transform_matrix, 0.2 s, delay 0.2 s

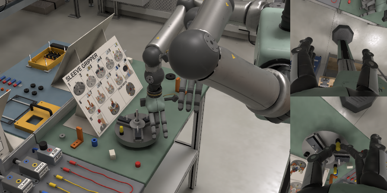R 479 -98 97, -1 2 -100, -47 88 2, 9, tips 0 -16 144, 23 86 142, 0 11 146, -23 78 145. L 311 130 439, 0 0 -100, 0 -100 0, 126, tips 0 76 145, 23 -74 147, 0 -74 147, -23 -74 147. Base. Camera 212 1094 1119, 20 -78 -59, -97 -24 -1
right matrix: -0.884 -0.468 -0.015 0.479 -0.468 0.884 0.017 -0.098 0.005 0.022 -1.000 0.097; gripper: 0.009; thumb: 0.000 -0.016 0.144; index: 0.023 0.086 0.142; middle: 0.000 0.011 0.146; ring: -0.023 0.078 0.145
left matrix: 1.000 0.001 -0.002 0.311 0.001 -1.000 -0.001 0.130 -0.002 0.001 -1.000 0.439; gripper: 0.126; thumb: 0.000 0.076 0.145; index: 0.023 -0.074 0.147; middle: 0.000 -0.074 0.147; ring: -0.023 -0.074 0.147
base: 0.000 0.000 0.000

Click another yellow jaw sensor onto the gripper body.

right matrix: -0.883 -0.469 -0.015 0.479 -0.469 0.883 0.018 -0.098 0.005 0.022 -1.000 0.090; gripper: 0.000; thumb: 0.000 -0.008 0.141; index: 0.023 0.087 0.141; middle: 0.000 0.001 0.142
left matrix: 1.000 0.001 -0.002 0.311 0.001 -1.000 0.000 0.130 -0.002 0.000 -1.000 0.439
